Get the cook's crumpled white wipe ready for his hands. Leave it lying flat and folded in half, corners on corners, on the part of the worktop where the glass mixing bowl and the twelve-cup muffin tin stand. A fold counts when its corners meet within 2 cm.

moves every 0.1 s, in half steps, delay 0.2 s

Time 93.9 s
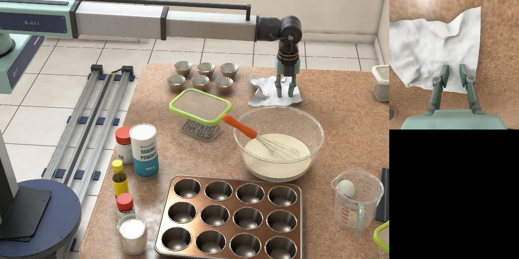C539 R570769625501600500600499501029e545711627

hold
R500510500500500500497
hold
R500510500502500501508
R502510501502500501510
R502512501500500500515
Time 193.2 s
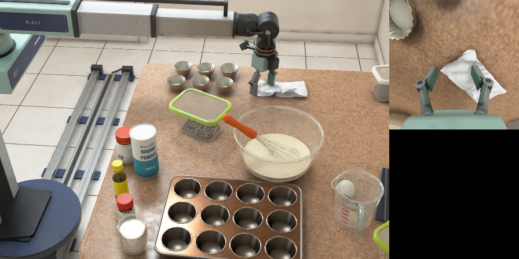C539 R552766630498600498573503568074e529709633

R562432506504462497500
R560436505504462497500
R551446505503468499500
R538460505501476498500
R521478504501486498500
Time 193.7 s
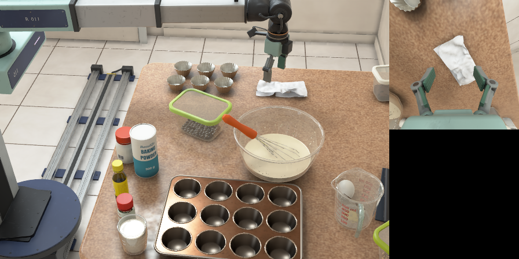C539 R561754631499600500558501581083e538696633

hold
hold
hold
hold
R498504499500492496500
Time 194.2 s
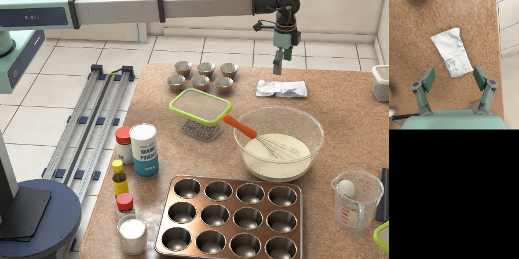C539 R567747632500600501546499589083e542692633

R495508497503482490500
R490512497504472484500
R486514497503466481500
R484516496504462478500
R484518496504460478500
R484518496503458477500
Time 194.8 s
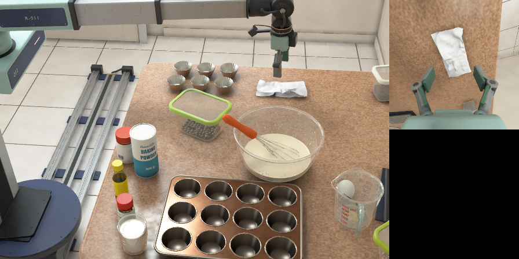C539 R566749631506600502536495593083e537694632

R483518498503458477500
R483518498503458475500
R484518496505460476500
R484518496505460476500
R484518496504460478500
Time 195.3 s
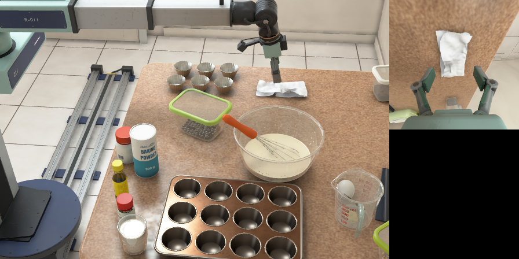C539 R562753631523597510501489599083e525698628

R483518498504460478500
R483518498504460478500
R483518498504460478500
R483516498503460475500
R483516498503458475500
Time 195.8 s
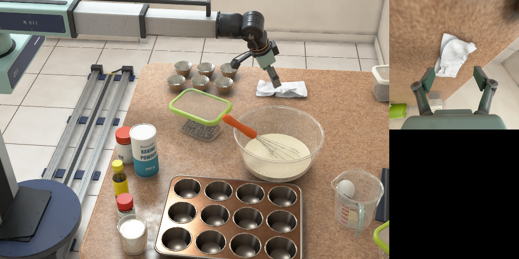C539 R559757630534591522470488595083e515705621

R483516498503458477500
R484518496504460478500
R483516498504462478500
R485514499504466479500
R487512498504472484500
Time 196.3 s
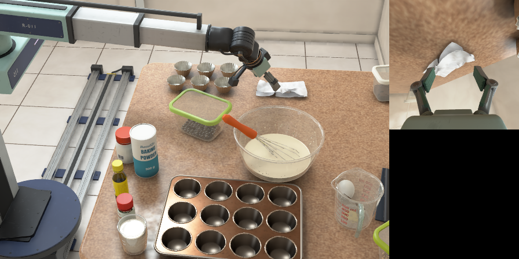C539 R555761630541584536441494580083e508712614

R492508498503482490500
hold
hold
hold
hold
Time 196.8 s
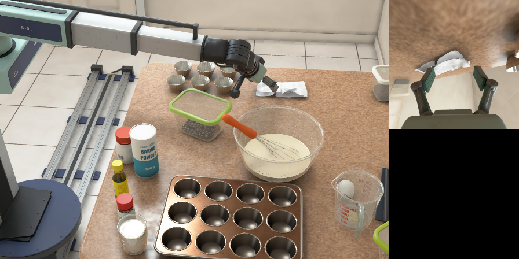C539 R553763629542578546427499568083e505716609

R500500504497508505497
R501498507497516510489
R501496512496526518500
R502496514494534521482
R504496515493538523500
R503496517493540523492
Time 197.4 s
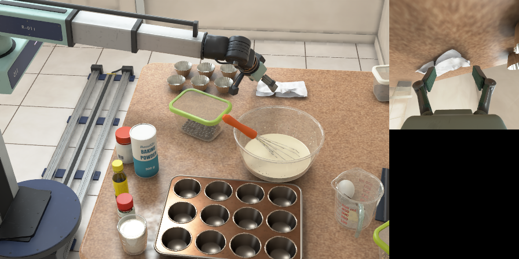C539 R553763631541581542432497573072e505715612

R503494517494540526500
R502494514494540526493
R503494517494540526500
R503494517492540525493
R503494517492540525500
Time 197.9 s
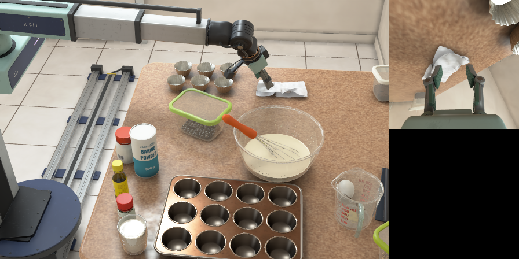C539 R553761634535590526457490590048e509709623

R501494516493538523492
R501494516495540524500
R500494518495540524493
R502494519494540526500
R503496517494540526493
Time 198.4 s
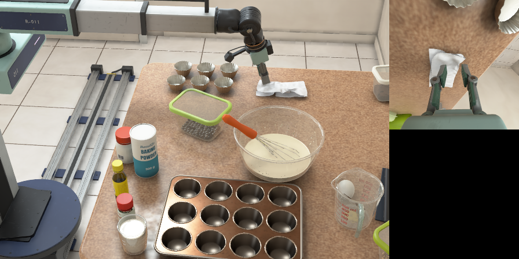C539 R554760638524596513487490599033e515705633

R503496517492538525500
R502498514493538523497
R500504513494532521500
R499512511496526516500
R499524506497514510500
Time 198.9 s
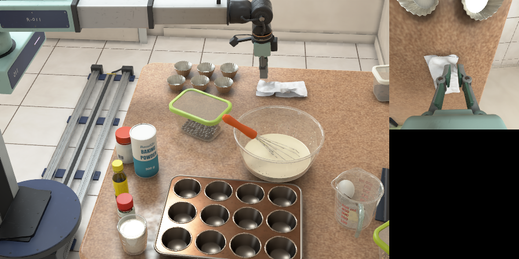C539 R554759641508600503518496598014e525703641

R500532500
R497532492499502502500
R496526489
R495520487
R496520489
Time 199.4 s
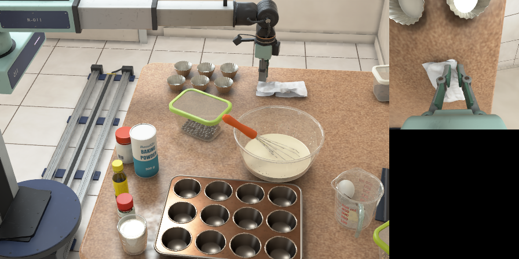C539 R554764642500600500530500595014e529707643

R498520490
R497520492500500500511
R498514495495500502500
R498506495489500504522
R497508492
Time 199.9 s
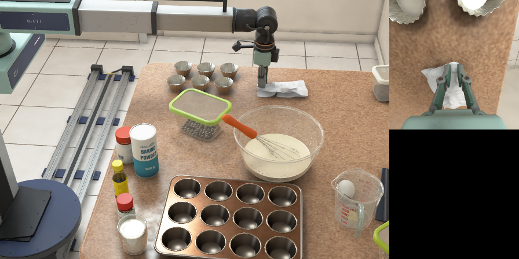C539 R553768640500600500530500595014e528711641

R497506487496500503510
R495506482
R496506485500500500511
R495508479500500500500
R495504479
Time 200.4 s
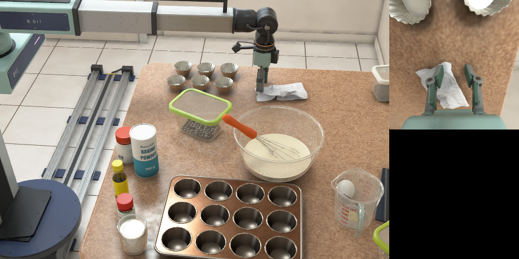C539 R552769638499600497530504595047e528711641

R495488482
R500470487500500500509
R517448488500494500500
R538436483503488499515
R562432470504482500500
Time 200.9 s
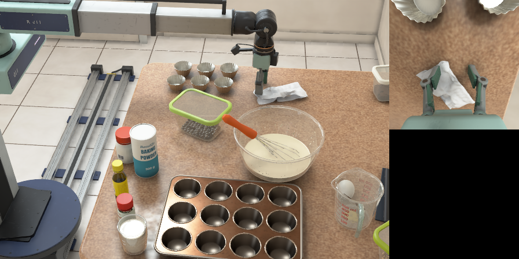C539 R552768634499600497530503595067e527710638

R577432462505478498512
R573442465505478498500
R558456473503482499500
R535474484
hold
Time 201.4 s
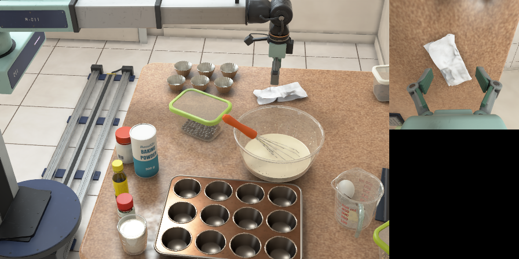C539 R562755629500600500519500598090e539697631

hold
hold
R498502499500508500496
R499504497500518500488
R498508495500530500500
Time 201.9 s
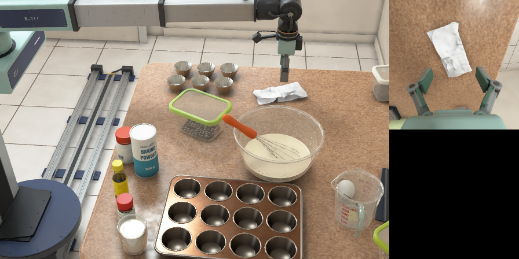C539 R568750627500600500513500599090e543694629

R497510492500538500493
R495512491500542500500
R495514491500544500493
R497514492500544500500
R498512490500544500493
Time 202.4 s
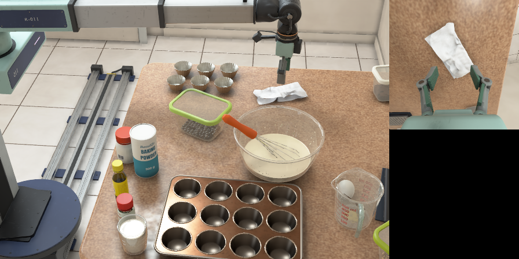C539 R568752626500600500531500595070e543696628

R498512490500544500500
R496512489500544500493
R495512491500546500500
R495512491500546500493
R495512491500546500500
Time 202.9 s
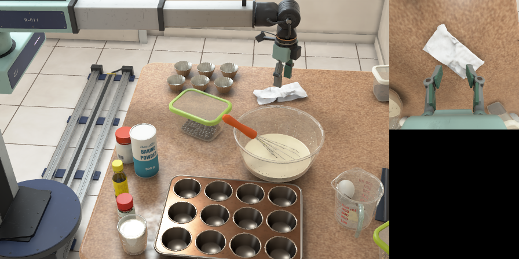C539 R567755623500600500563500578047e542698626

R498512490500544500493
R498512490500544500500
R498512490500544500493
R497512492500544500500
R496514494500544500495
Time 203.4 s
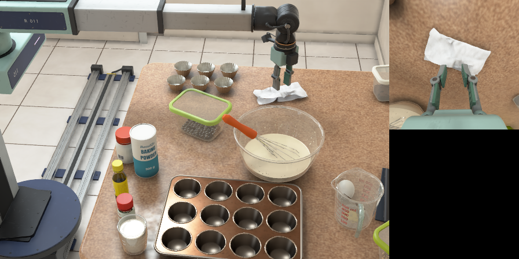C539 R566757621500600500585500552033e541701624

R498514495500540500500
R498518495500534500500
R498530495500522500500
R498544495
R499550497
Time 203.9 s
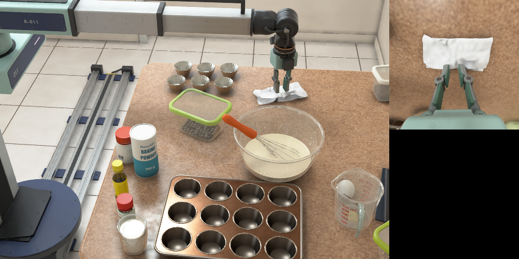C539 R566760620500600500597500523020e541703623

R500546500500500500512
R500532500
hold
hold
R500512500502500501513
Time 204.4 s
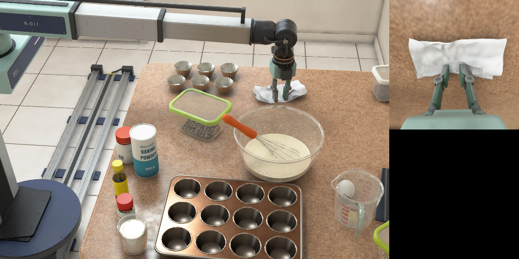C539 R565768619500600500598499518030e541711622

hold
R500512500
R500510500499500502497
hold
hold
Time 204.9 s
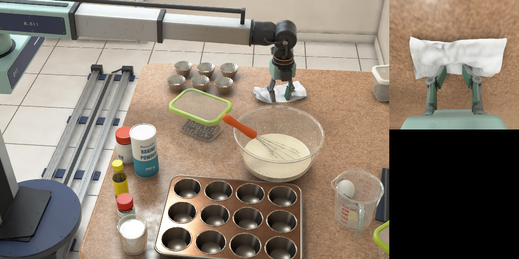C539 R565769619501600501598499518043e541711622

R500512500500500500513
hold
R500514500500500500525
hold
R500508500500500500512
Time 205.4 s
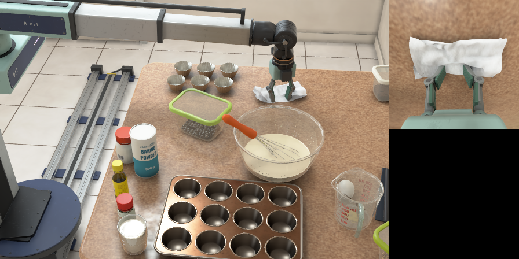C539 R565769619501600501598499518048e541712622

R500512500
R502510501
R502494501
R502476501500498500500
R502462501500492500500
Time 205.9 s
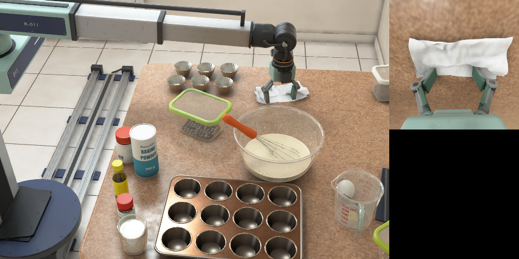C539 R565771619501600501598499518081e540713622

R502454501500484500500
R502460501500472500503
R505468503500462500500
R504470504500458500500
R504470504500456500505
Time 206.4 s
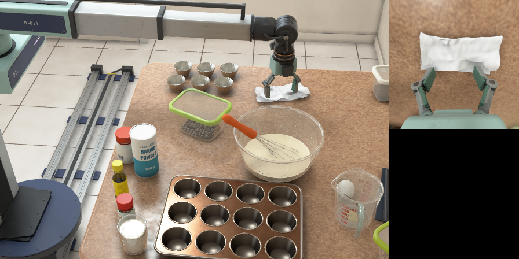C539 R566765619501600501597499524082e541707622

R504470504500454500500
R505472503500454500500
R505472503500454500500
R505472503500456500500
R505470503500456500500
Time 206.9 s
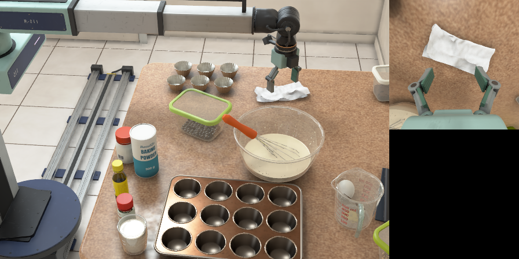C539 R567758620500600501583499556087e542701623

R505472503500456500503
R504476502500462500500
R504482502500472500500
R502490501500484500500
R502496501500492500500
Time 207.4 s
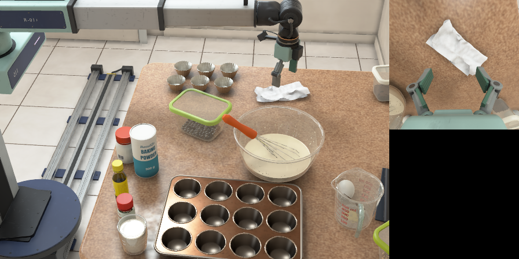C539 R568752621500600501560499580090e543696623

hold
hold
hold
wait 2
R487504498500502500490
R476508495500502500470
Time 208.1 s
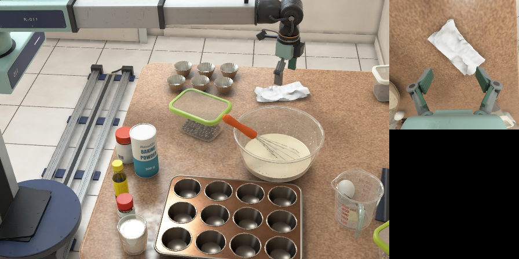C539 R568750621500600501554499584090e544694623

R458514490500504500500
R446520487500504500460
R436524484500506500466
R432526484500506500479
R440530486
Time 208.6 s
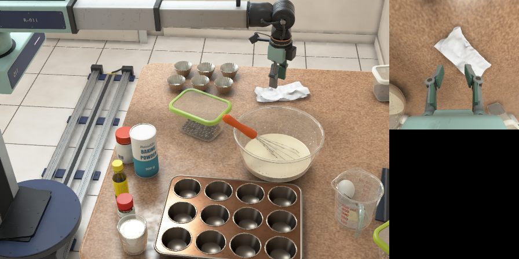C539 R561753619500600501556499583043e538696622

R454534489500504500495
R470536492
R483534494
R490524497
hold
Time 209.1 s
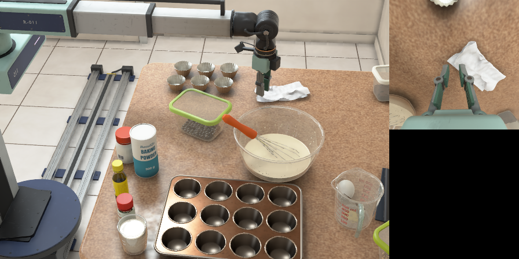C539 R550760617500600501558499581022e526702620

hold
hold
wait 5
R500510500504500497497
R500522500507500495500
R499528497507500495500
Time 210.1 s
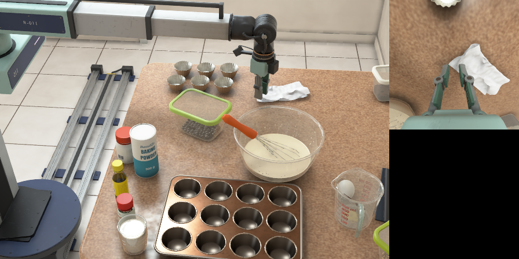C539 R549762617500600501558499581022e525705620

R501528498
R500526500
R499524502501500498500
R500516500
hold
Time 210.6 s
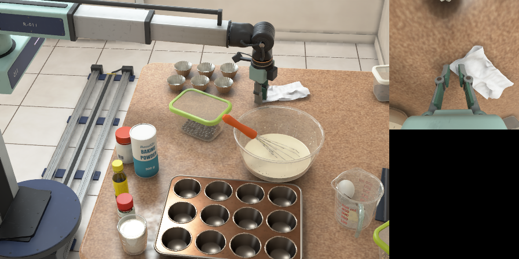C539 R549768616503600505558495581019e523709618

hold
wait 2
R501506503500500500491
R503506504500500500490
R504506506
R505506507500500500493
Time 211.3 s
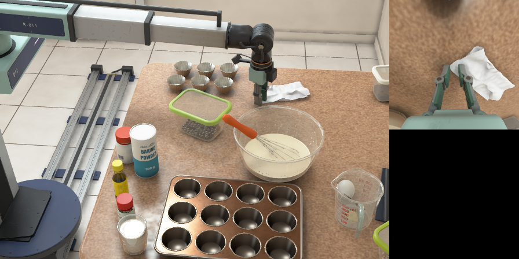C539 R549768616503600505558494581019e523711618

R505506507
R505504507500500500495
hold
R504504504
hold
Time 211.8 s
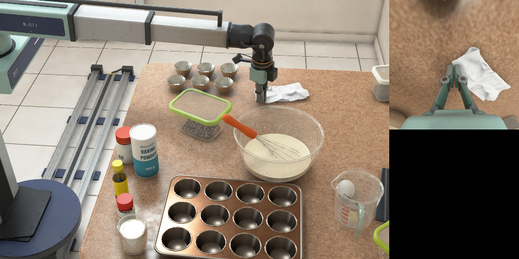C539 R550769617504600505558494581001e524711619

hold
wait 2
R502498501
R502494501500500500515
R501490503
R501490503500500500523
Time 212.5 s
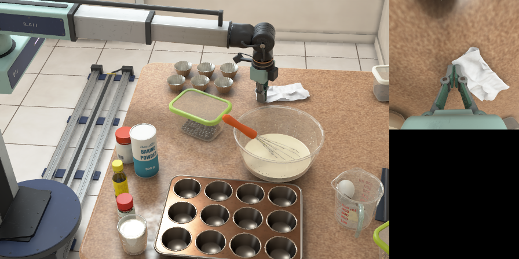C539 R551769618504600505558494581001e524711619

R498486499499500502500
R499482497498500504523
R501468494496500504500
R504456493494500504514
R505454494494500504500
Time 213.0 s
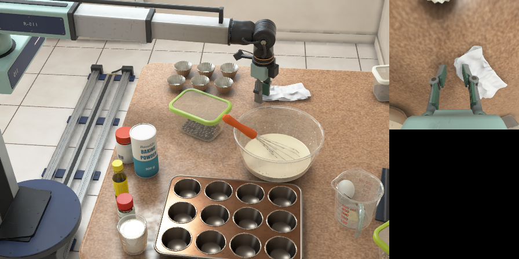C539 R551765618502600504558495581043e524709619

R504460496
R504476497
hold
hold
hold
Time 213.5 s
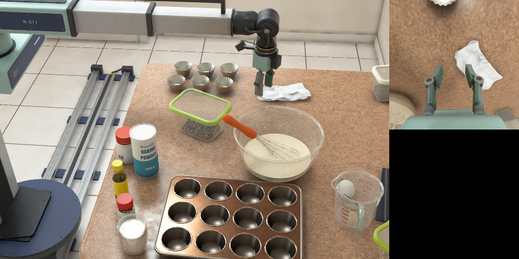C539 R551758617501600501558499581050e526701620

R508500502500508500497
R519500507500516500495
R532500512499528502500
R542500514499536502494
R547498517500542500500
R549498518500544500497
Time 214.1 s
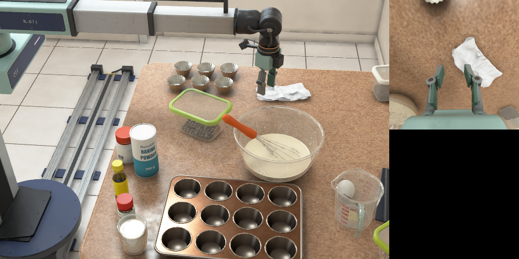C539 R554757618500600501565499576045e529701621

R551498519500544500500
R551500519500544500496
R552500517500544500500
R550500516500544500497
R550498516500544500500
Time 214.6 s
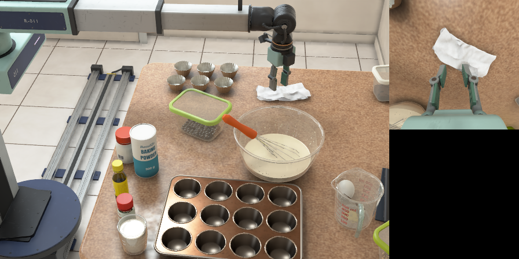C539 R565757621500600500586500552034e540700624

R549498518500544500497
R549498518500544500500
R549502518500542500500
R543512512500536500500
R537524507500526500500
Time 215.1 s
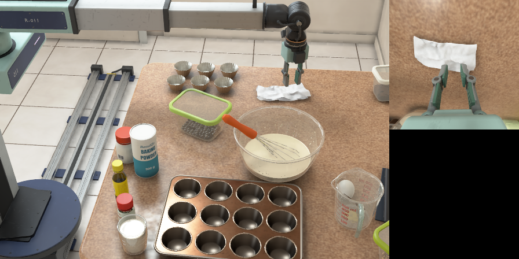C539 R576757625500600500598500521028e551700627

R525538499
R516544495501506498500
R507546490
R500540491
R499532493
